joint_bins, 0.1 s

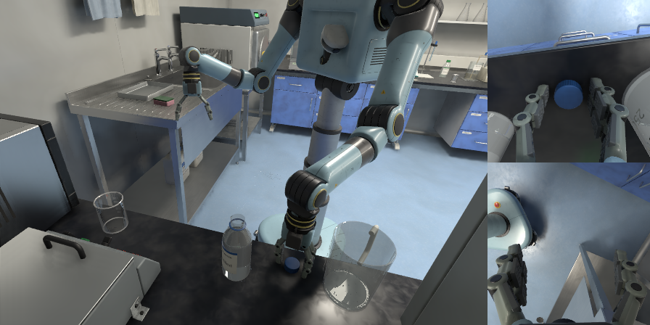R joints 29 0 86 13 -111 -66, 531 -193 177, 7 21 -97, 94 -33 0, 104. L joints 30 19 52 16 -83 24, 507 423 10, -1 0 -100, -58 82 1, 54. Torso joints 574. Camera 845 735 557, -44 -74 -51, -87 49 4

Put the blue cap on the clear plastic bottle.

128 128 128 128 128 128 255 128 128 127 128 128 128 132 128
